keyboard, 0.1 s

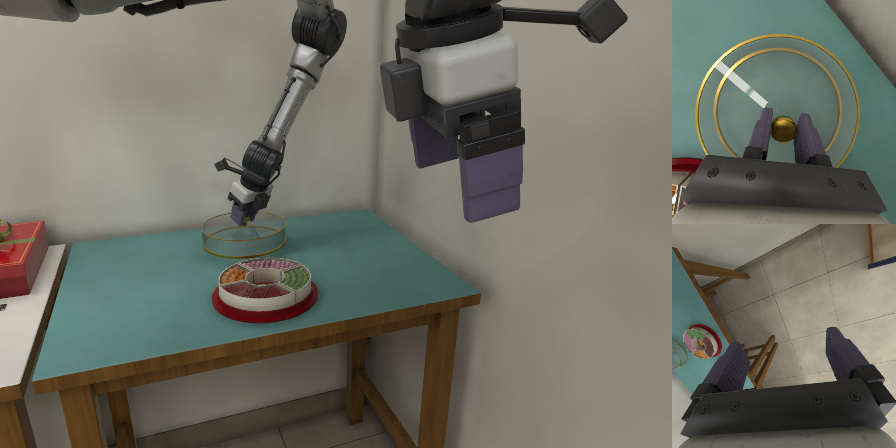R 99 97 377, 21 96 16, 19 12 -97, 94. L -232 425 1181, -35 90 26, 59 0 80, 29. Base. Camera 1317, 0 35 94, 100 -1 0

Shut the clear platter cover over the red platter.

L> d4 r14 s13 q2 x4
